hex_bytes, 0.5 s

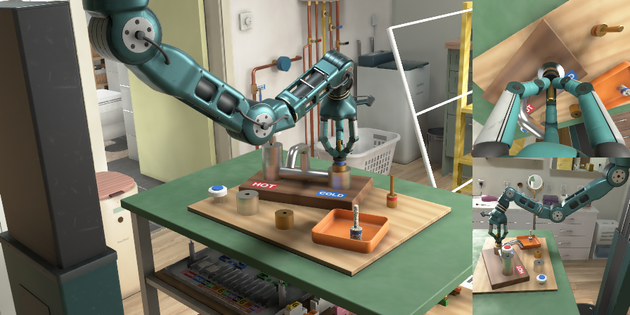R 232 492 1444, 1 100 1, -21 1 -98, 4, tips 0 -11 152, 9 5 152, -8 5 152. Base. Camera 631, -2 32 95, 100 6 0

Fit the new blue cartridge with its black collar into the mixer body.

7FA801843800800800FFF8008008008008008007F47FF805800800800
